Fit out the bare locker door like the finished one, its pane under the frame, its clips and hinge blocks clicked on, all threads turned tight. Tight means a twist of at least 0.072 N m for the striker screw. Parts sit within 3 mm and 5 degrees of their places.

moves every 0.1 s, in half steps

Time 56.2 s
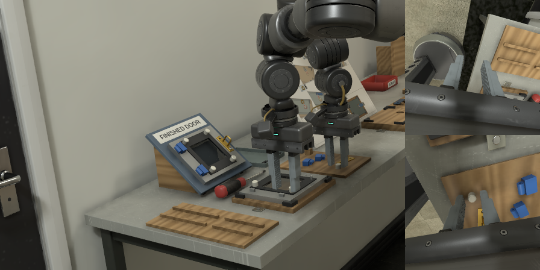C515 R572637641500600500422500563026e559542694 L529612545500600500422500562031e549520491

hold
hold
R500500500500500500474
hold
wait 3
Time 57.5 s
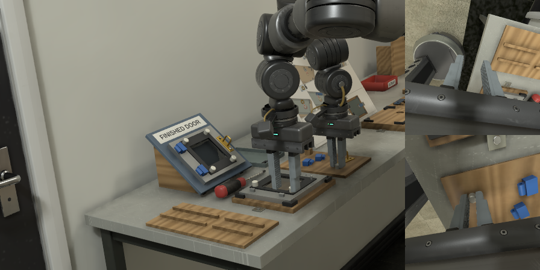C515 R572637641500600500422500562013e559542694 L529612545500600500422500562031e549520491

R498448494500506500500e506446498
R480442474500526500500
R462450451502544499500
R448464433502554499500
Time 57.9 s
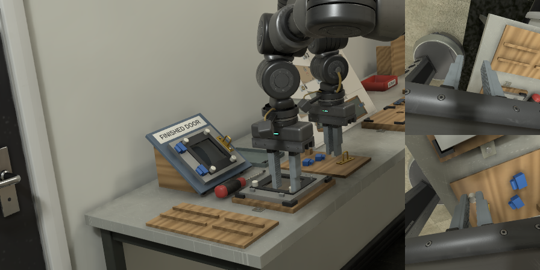C515 R568627636500600500434500575013e560532690 L529612545500600500422500562031e549520491

R439478424500556500500
R439492422498556501500
R443500426498554501500
R453508440500550500500
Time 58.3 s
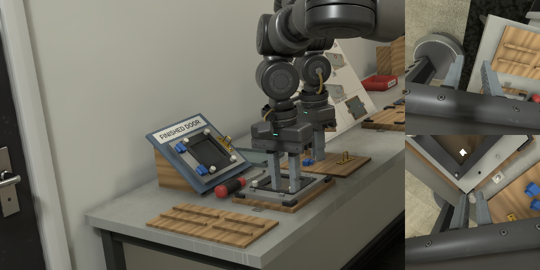C515 R555624620501600500469500595013e557531676 L529612545500600500422500562031e549520491

R466514456501542502500e493504453
R482510477499524503500e499494472
hold
hold
